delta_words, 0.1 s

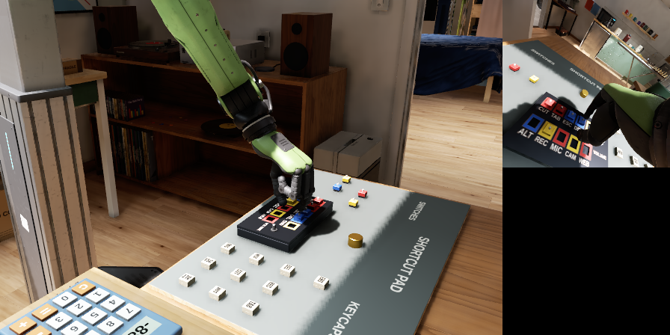R 79 380 768, 3 100 -2, 81 -3 -59, 13, tips 15 27 124, 15 66 125, 7 43 73, -10 40 66. Base. Camera 445, 0 37 93, 100 0 0

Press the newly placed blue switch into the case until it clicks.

R left 3 down 9 tipleft 1 close 1t500500500i500499500m500500501r500500500
